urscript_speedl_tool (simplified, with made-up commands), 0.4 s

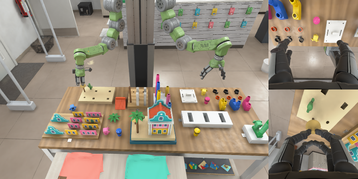R -468 861 1021, -23 97 -10, 44 1 -90, 6, tips 18 -11 146, 18 11 146, -18 5 144, -18 -5 144. L 530 784 965, 0 100 0, -100 0 7, 126, tips 18 74 147, 18 -74 147, -18 -74 147, -18 74 147. Base. Camera 986, -3 68 73, 100 4 0

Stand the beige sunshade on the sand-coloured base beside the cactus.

right: speedl(in_tool([0.009, 0.001, 0.032, 0.00, 0.00, 0.00]), a=5)
right: rq_move(255)
right: set_thumb([0.000, 0.000, 0.000])
right: set_index([0.000, 0.000, 0.000])
right: set_middle([0.000, 0.000, 0.000])
right: set_ring([0.000, 0.000, 0.000])
left: speedl(in_tool([0.000, 0.000, 0.000, 0.00, 0.00, 0.00]), a=5)
left: rq_move(0)
left: set_thumb([0.000, 0.000, 0.000])
left: set_index([0.000, 0.000, 0.000])
left: set_middle([0.000, 0.000, 0.000])
left: set_ring([0.000, 0.000, 0.000])
set_base([0.000, 0.000, 0.000])
